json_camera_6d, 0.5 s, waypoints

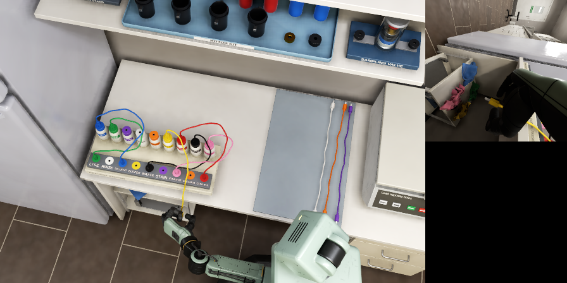R -123 280 1925, 21 -59 78, -97 -23 9, 18, tips 22 30 129, 23 83 130, 8 53 90, -14 48 80. Base. Camera 2530, -2 -41 -91
{"arm": {"position": [-0.123, 0.280, 1.925], "rotation": [-0.122, 0.778, 0.616, -0.969, -0.227, 0.094], "gripper": 0.018, "thumb": [0.022, 0.030, 0.129], "index": [0.023, 0.083, 0.130], "middle": [0.008, 0.053, 0.090], "ring": [-0.014, 0.048, 0.080]}, "base": [0.000, 0.000, 0.000]}

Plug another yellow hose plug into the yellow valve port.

{"arm": {"position": [-0.122, 0.278, 1.928], "rotation": [-0.122, 0.778, 0.616, -0.970, -0.226, 0.093], "gripper": 0.012, "thumb": [0.022, 0.035, 0.129], "index": [0.023, 0.078, 0.130], "middle": [0.008, 0.053, 0.090], "ring": [-0.014, 0.048, 0.080]}, "base": [0.000, 0.000, 0.000]}
